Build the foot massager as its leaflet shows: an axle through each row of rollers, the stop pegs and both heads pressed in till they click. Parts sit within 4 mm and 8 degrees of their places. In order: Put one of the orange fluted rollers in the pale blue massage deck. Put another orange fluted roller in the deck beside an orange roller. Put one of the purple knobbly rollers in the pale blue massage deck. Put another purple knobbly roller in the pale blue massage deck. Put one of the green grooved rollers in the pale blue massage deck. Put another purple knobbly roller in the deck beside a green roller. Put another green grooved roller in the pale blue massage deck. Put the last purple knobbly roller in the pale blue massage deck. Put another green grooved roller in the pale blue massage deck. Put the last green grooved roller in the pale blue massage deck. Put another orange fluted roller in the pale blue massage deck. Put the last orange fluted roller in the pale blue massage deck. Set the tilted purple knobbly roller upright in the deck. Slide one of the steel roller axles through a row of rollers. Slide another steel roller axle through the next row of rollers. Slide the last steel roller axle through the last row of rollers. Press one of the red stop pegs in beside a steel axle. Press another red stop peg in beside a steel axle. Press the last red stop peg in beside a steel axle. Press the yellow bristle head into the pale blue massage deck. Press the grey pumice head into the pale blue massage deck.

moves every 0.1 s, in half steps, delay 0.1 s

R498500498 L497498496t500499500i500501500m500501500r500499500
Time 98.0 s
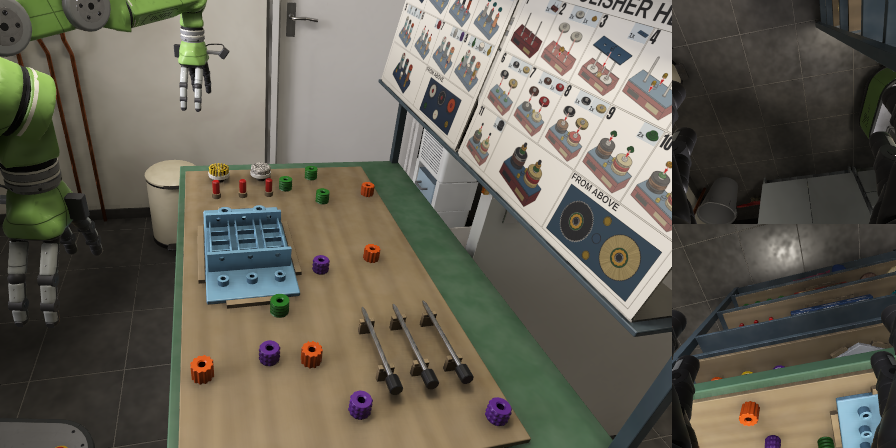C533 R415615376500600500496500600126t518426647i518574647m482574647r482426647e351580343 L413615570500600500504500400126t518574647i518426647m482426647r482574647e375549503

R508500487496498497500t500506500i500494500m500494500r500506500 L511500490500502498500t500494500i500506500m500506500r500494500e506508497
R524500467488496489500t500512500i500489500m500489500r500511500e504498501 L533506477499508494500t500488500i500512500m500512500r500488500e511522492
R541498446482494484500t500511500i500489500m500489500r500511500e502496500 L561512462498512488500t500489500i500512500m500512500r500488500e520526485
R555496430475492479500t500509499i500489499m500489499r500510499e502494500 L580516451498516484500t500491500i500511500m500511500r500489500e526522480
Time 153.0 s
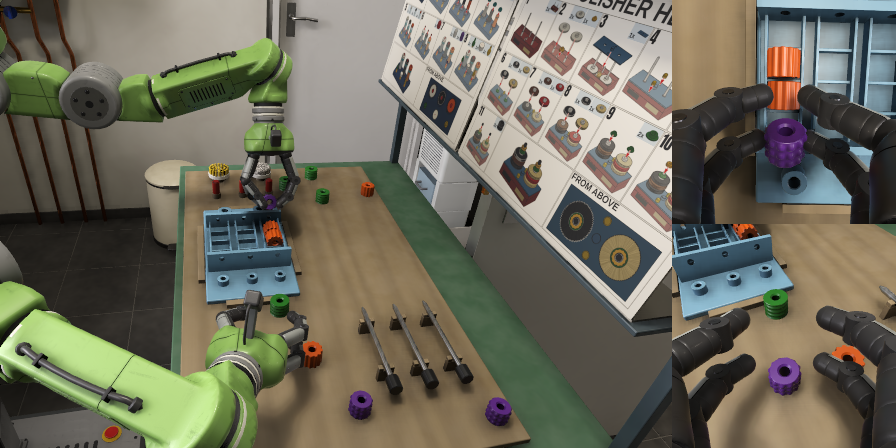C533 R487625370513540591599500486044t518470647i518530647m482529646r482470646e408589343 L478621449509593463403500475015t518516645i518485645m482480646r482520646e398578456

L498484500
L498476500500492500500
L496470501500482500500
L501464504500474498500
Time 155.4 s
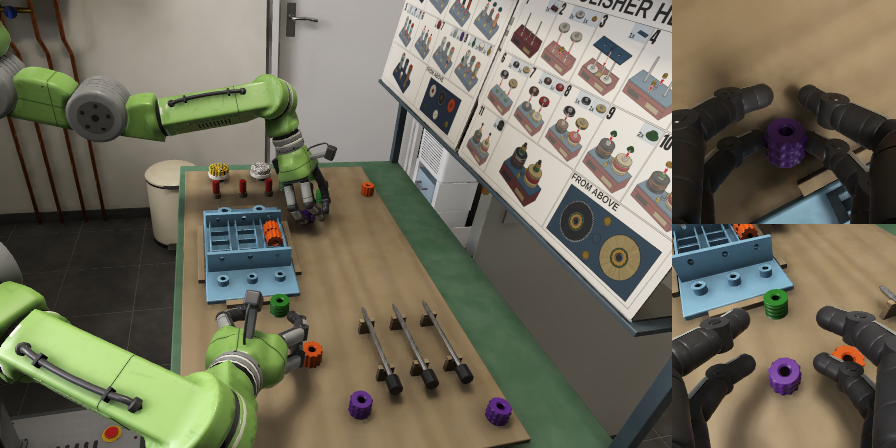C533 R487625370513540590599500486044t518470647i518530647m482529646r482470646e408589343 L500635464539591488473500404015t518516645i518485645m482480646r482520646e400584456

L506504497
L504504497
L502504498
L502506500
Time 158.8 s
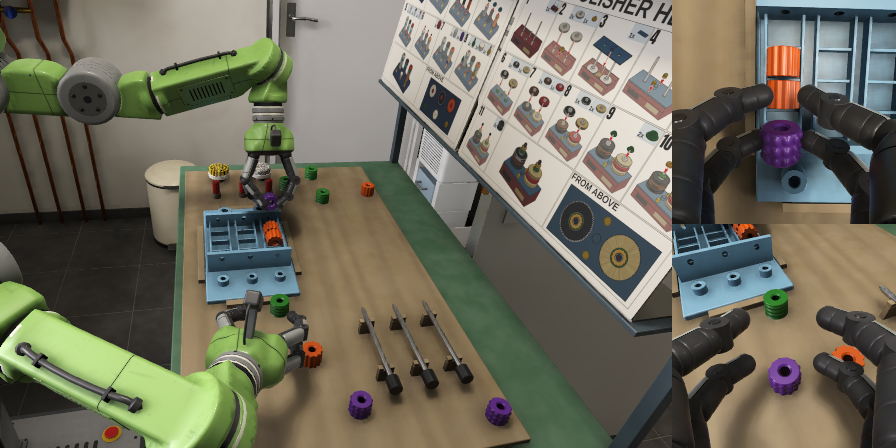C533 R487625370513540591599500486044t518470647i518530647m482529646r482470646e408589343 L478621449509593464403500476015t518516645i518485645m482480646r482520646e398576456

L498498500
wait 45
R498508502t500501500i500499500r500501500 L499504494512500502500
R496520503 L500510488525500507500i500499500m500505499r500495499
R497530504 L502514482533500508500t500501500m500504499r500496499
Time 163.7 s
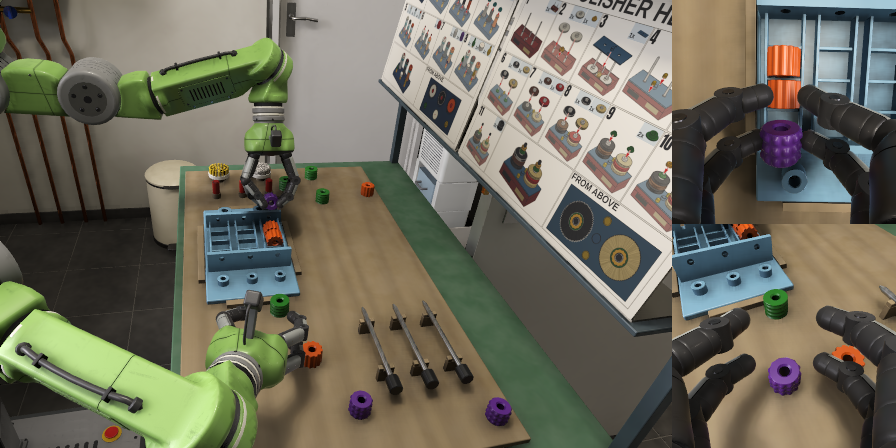C533 R487626370513540590599500486044t518470647i518530647m482529646r482470646e408589343 L478622449508594466403500475015t518516645i518485645m482480646r482520646e398576456

R499532506 L502514484531500508500i500498500
R499532506 L499516490521500505500m500503499r500497499
R499528506t500503500i500496500m500498500r500502500 L498518498
R499520506t500509500i500491500m500492500r500508500 L495520507
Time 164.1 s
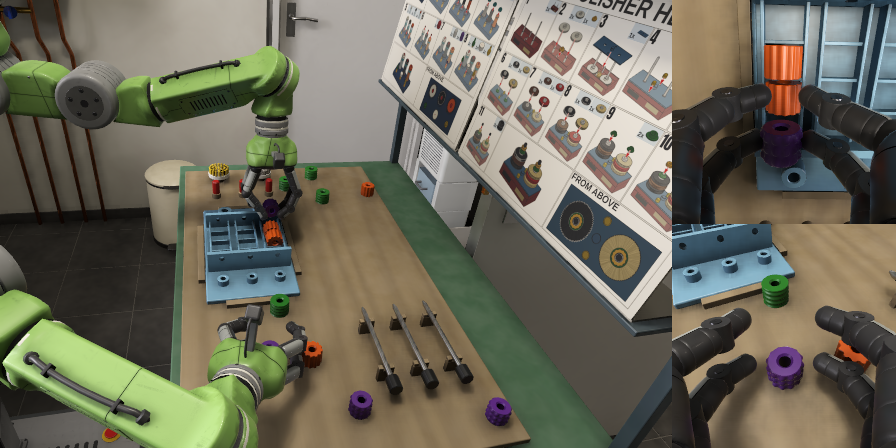C533 R487632371513540591599500486042t518471647i518529647m482529646r482471646e409592343 L479625447503599486403499475018t518517645i518483645m482480646r482520646e401576451

R497512506t500512500i500487500m500489500r500512500 L495518509t500501501i500499501m500503499r500497499
Rt500512500i500488500m500489500r500512500 L495516509496500499500
Rt500506500i500494500m500490500r500505500 L497514504494500497500
R498500500t500501499i500498499m500497499r500503499 L497512504487500496500
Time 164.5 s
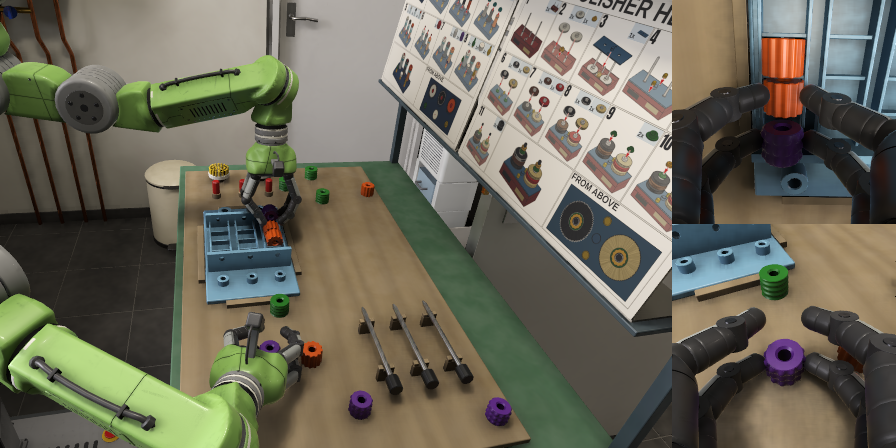C533 R487635372513540591599500486017t518484647i518517647m482522647r482479647e409593343 L479629448503599484403499475020t518518646i518482645m482479646r482521646e400579452

Rt500501499i500497498m500495498r500506498 L497506504483500494500
hold
Rm500495498
Rr500506498
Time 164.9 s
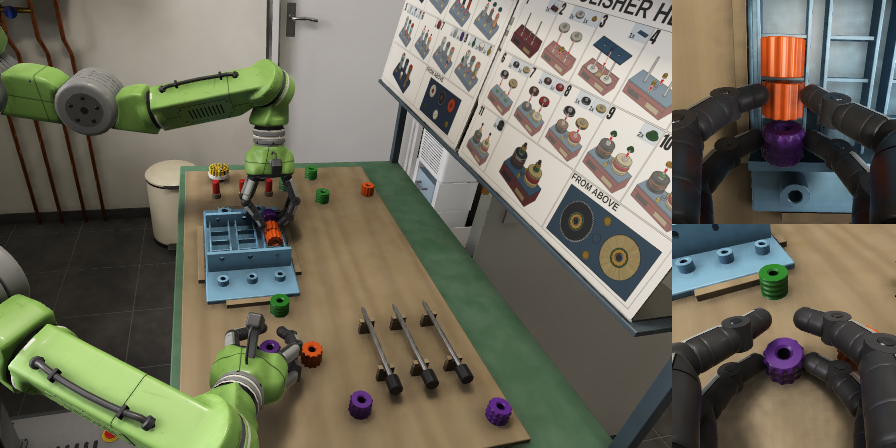C533 R487635372513540590599500486012t518485646i518514645m482522647r482479647e409593343 L478631448506597477403500475020t518518646i518482646m482478646r482522646e399580453

hold
hold
hold
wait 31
R498472500492500499500t500501499i500498499m500493498r500508498
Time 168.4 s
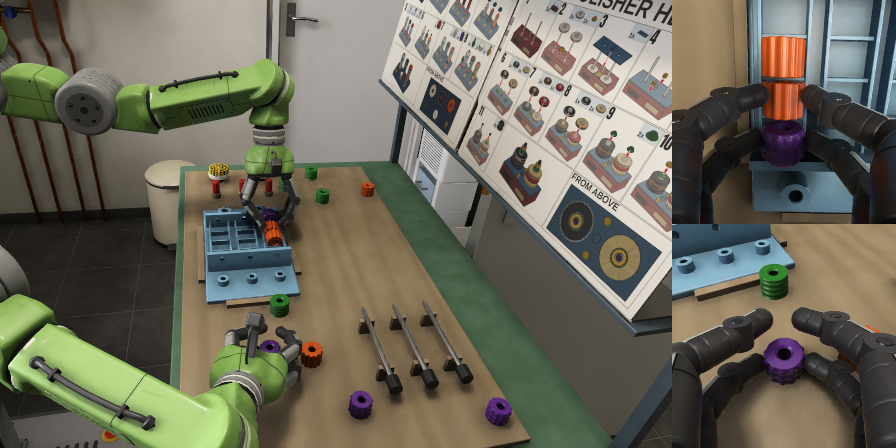C533 R487635372513540591599500486012t518486646i518513645m482522647r482479647e409593343 L478631448506597477403500475020t518518646i518482646m482478646r482522646e399580453

R501446508482498500500t500502499i500497499m500492498r500509497 Lt500502500i500498500m500501500r500499500
R511438537472496502500i500497499m500491497 Lt500506501i500494501m500498500r500502500
R519452570468494502500r500509497 Lt500508501i500492501m500496501r500504501
R529472595466494503500 L498498502m500496501r500504501
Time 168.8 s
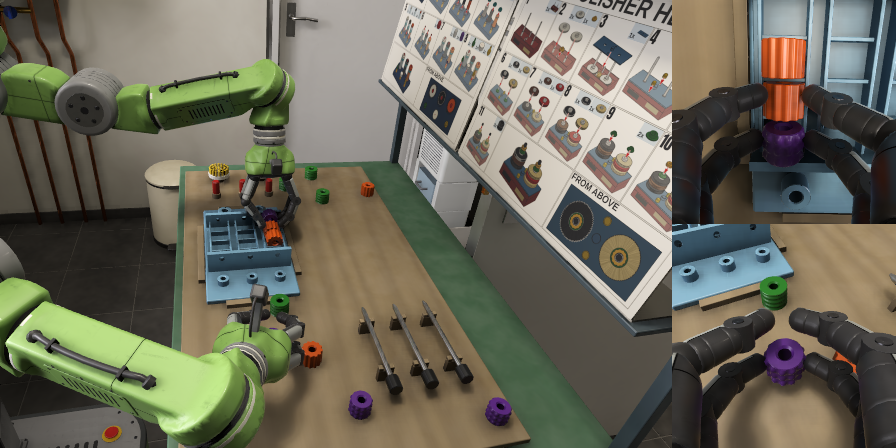C533 R488628374512550586599499487008t518487645i518511644m482522647r482479647e407589345 L478631448506597477403500475024t518520646i518480646m482477646r482522646e399580453

R534486604466496503500 L498492502498500500500m500497500r500503500
R537494608468496502500 L498470502494496497500
R534494606468496502500 L497448508487490494500
R532494607468496502500 L497446535481484490500
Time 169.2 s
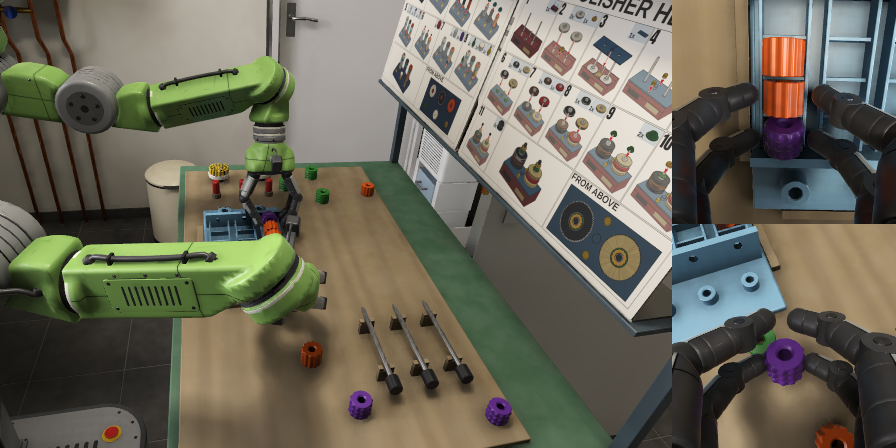C533 R496625397507571570600499492007t518487645i518510644m482522646r482479647e416585354 L479627448508596474404501474036t518526647i518474646m482474646r482526647e397578454

R533494609468496500500 L497458567476480487500
R533494611468496500500 L498482593474478487500
R535498610466496501500 L500498607474478487500
R532510603466496503500 L499508613474480487500
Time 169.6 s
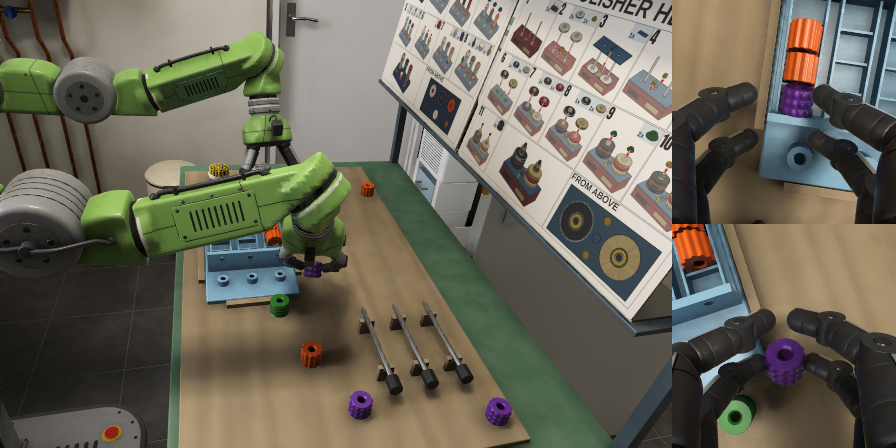C533 R503624418503585552600499495007t518487645i518510644m482522646r482479647e429578367 L479620462520590461408503460036t518526647i518474646m482473646r482526646e395577462

R528526587466496503500 L499510613476480487500
R517542554470498500500 L499508611476480487500
R505552522476498499500 L498508609476480487500
R496542501 L498506607478480487500
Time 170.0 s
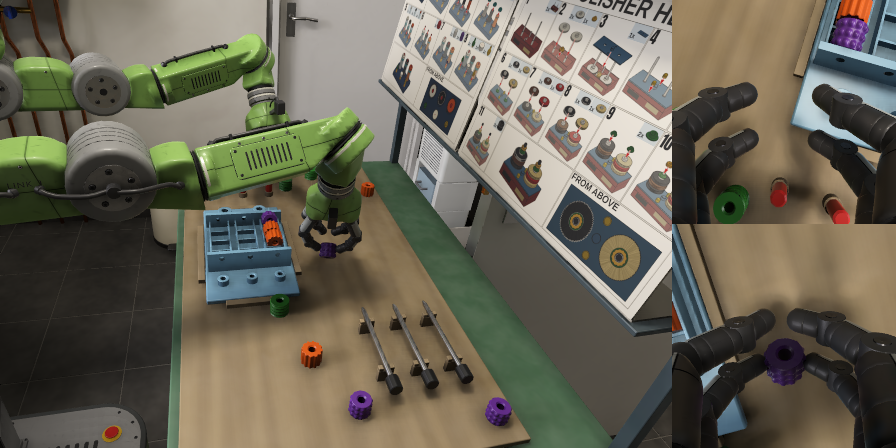C533 R508630433500594533600500498007t518487645i518510644m482522646r482479647e438572378 L480622483532581450414503449036t518526647i518474646m482473646r482526646e395578471

R497520496 L497508599480480489500
R498506498506500499500 L498512573483482490500
R498502500512500498500 L500516544487488492500
R498502502516500500500 L500512518
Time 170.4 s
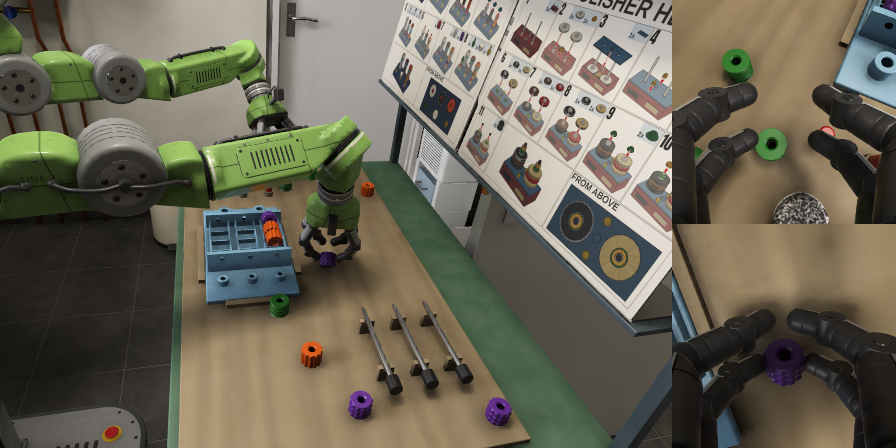C533 R508635434500595530600500499007t518487645i518510644m482522646r482479646e438573379 L480624504546568443423500437036t518526647i518474646m482473646r482526646e396577485

R499504504518500500500 L501504504500496498500
R498504502518500500500
R498506502518500500500
R498506502516500500500
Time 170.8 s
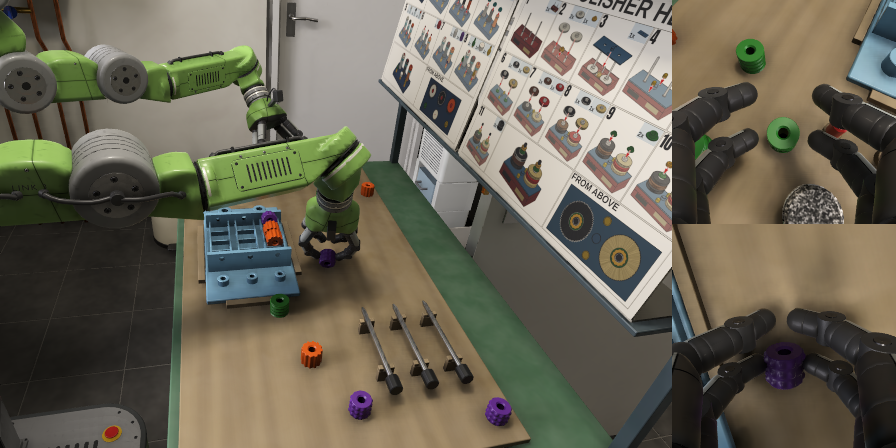C533 R508635436501591541600499498007t518487645i518510644m482521646r482479646e437576377 L480625505549566443424500435036t518526647i518474646m482473646r482526646e396578485

R498508502516500500500
hold
R498498498
R498480498500496502500
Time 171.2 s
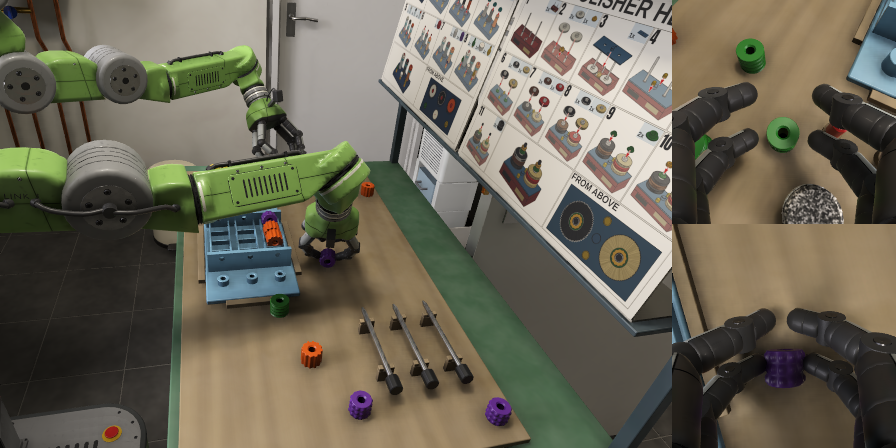C533 R508636437502587548600499498007t518487645i518510644m482521646r482479646e436578375 L480625505549566443424500435036t518526647i518474646m482473646r482526646e396578485

R496456497498492500500
R485432496494486499500
R467426496492482499500
R443440494492482499500
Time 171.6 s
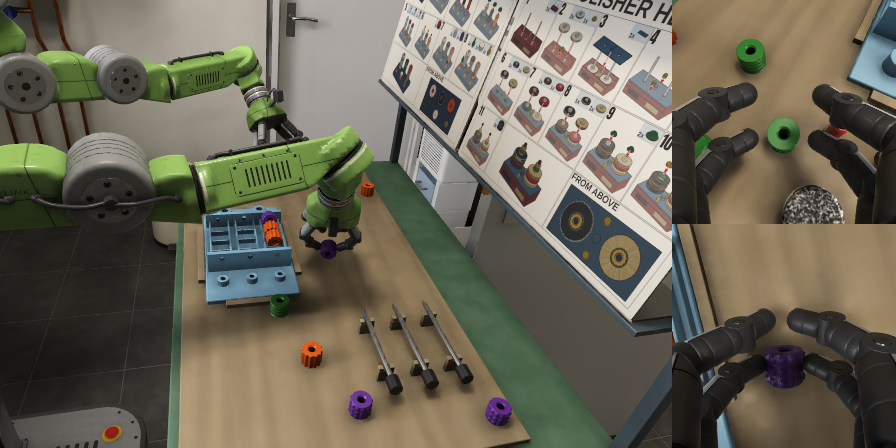C533 R506627436499589546600499505007t518487645i518510644m482521646r482479646e436573376 L480625505549566443424500435036t518526647i518474646m482473646r482526646e396578485

R420462491492482501500
R408478488490482501500
R410482488492482501500
R430500491492484501500
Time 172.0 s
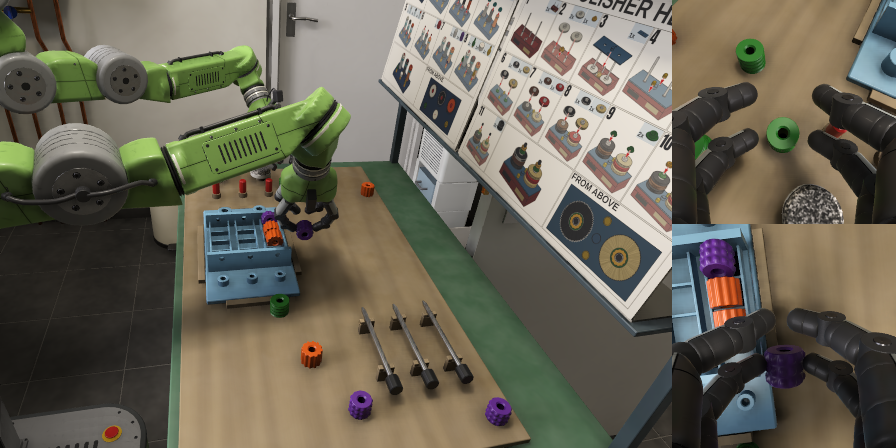C533 R491619435495591540599498517007t518487645i518510644m482521646r482479646e424573374 L480625505549566443424500435036t518526647i518474646m482473646r482526646e396578485

R455516494494488503500
R477516497496492503500
R492508497
hold
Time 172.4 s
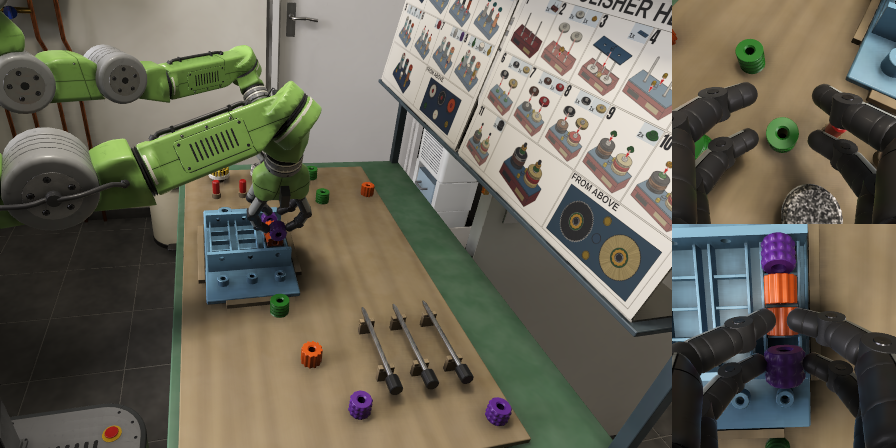C533 R482621434491593537597499524007t518487645i518510644m482521646r482479646e421574373 L480625505549566443424500435036t518526647i518474646m482473646r482526646e396578485

hold
hold
hold
R497498494 L497496496
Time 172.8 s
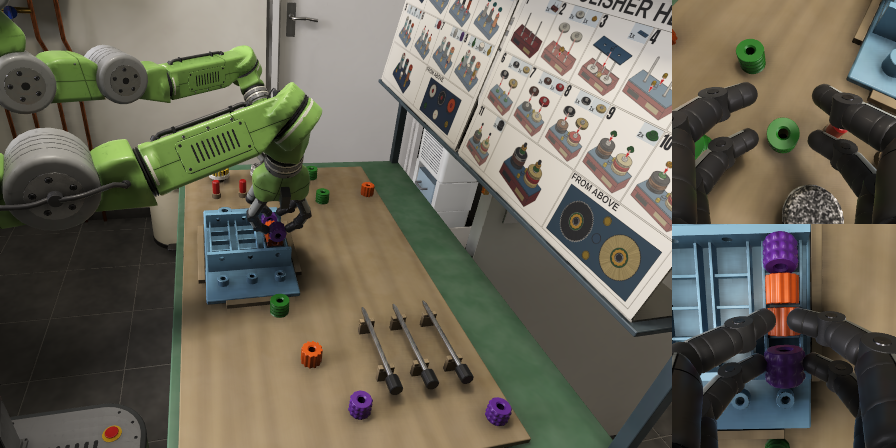C533 R482621434491593536597500524007t518487645i518510644m482521646r482479646e421574373 L480625505549566443424500435036t518526647i518474646m482473646r482526646e396578485

L499498494
hold
R497498496
L498496498
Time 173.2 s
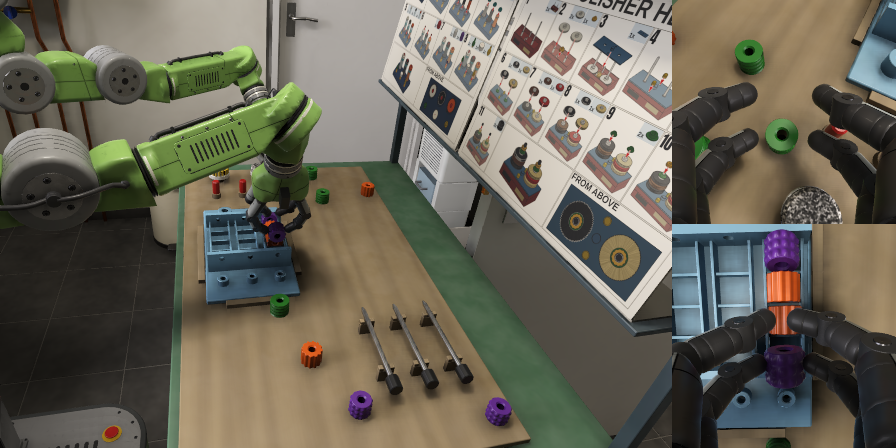C533 R482621434491593536597500524007t518487645i518510644m482521646r482479646e421574373 L480625505549566443424500435036t518526647i518474646m482473646r482526646e396578485

hold
hold
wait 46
R497506504490500497500m500492498 L499508496
R496514513481500494500t500499500i500501500m500493498r500507498 L503520496
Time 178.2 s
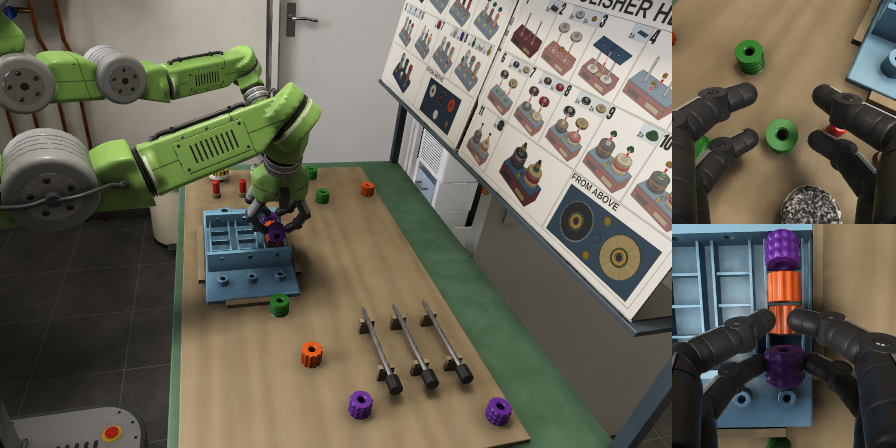C533 R482621433491593536597500524007t518487645i518510644m482521646r482479646e421574373 L480625505549566443424500435036t518526647i518474646m482473646r482526646e396578485

R495518511m500494498 L503530496
R498520502i500502500r500506498 L503534494
R499520494t500499500 L503532492
R499518490500500500500i500501501m500494499 L503526492502500500500t500497500i500503500m500502500r500498500
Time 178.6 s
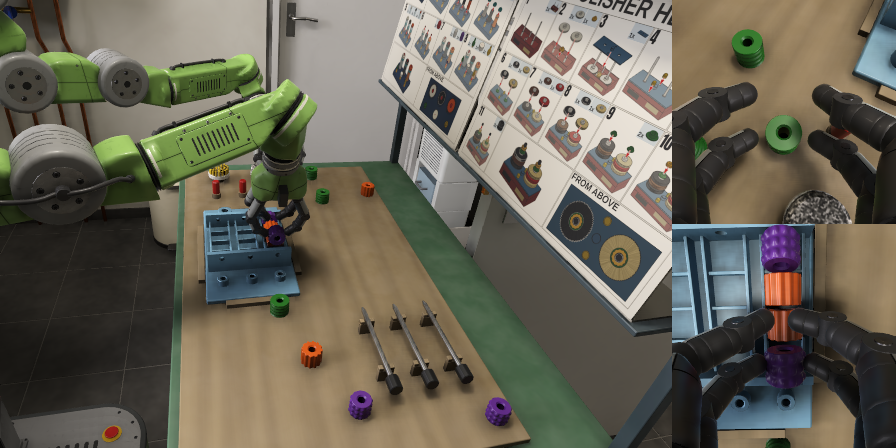C533 R482626435493596528597500525009t518486645i518511644m482522646r482479646e421575376 L481632504549566443424500435036t518526647i518474646m482473646r482526646e397580485

R499518490502500500500i500501501 L501518494t500491500i500508500m500508500r500492500
R499516494504500501500m500495499r500506499 L499512496t500488500i500512500m500512500r500488500
R499514496506500501500 L497504496500500500500t500499500i500501500m500502500r500498500
R499510496508500501500r500505499 Lt500499499i500503499m500504499r500496499
